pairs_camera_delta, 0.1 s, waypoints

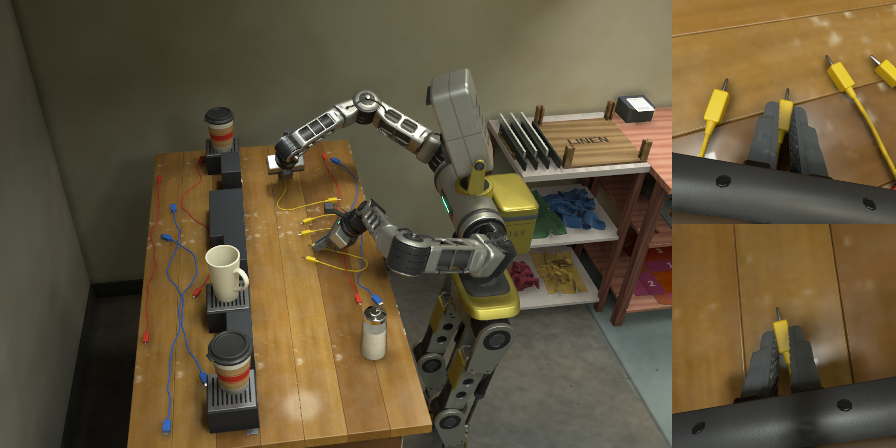R -166 -156 2305, -13 30 94, 98 -14 18, 11. L -47 59 2032, -67 41 62, 33 -58 75, 11. Base. Camera 2411, 0 -79 -61

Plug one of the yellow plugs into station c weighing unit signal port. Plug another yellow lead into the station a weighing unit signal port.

R: position x=-1 y=-7 z=-5 rotation rx=+0.0 ry=+0.0 rz=+0.0 grip=-11 | L: position x=+0 y=-7 z=-7 rotation rx=+0.3 ry=-0.1 rz=+0.0 grip=-11 | base forward=+0 left=+0 turn_left=+0.0
